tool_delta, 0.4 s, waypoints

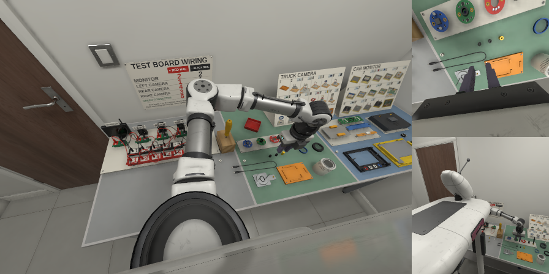R 342 528 338, -1 100 5, 99 1 16, 24. Base. Head -11 52. Camera 658, 0 79 61, 100 0 0

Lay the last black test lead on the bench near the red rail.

R490517586499495500500 B500500500 E500500
